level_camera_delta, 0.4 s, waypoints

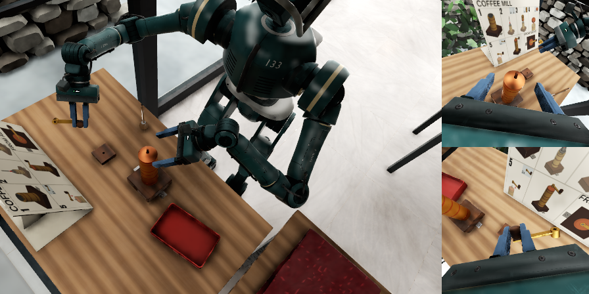R -302 824 528, 1 80 -61, -99 -5 -9, 20. L -46 747 416, -83 56 0, -1 -1 100, 85. Base. Camera 1754, 15 85 50, 99 -17 0

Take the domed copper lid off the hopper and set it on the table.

R553429496462512494480 L496504500500501500500 B500500500
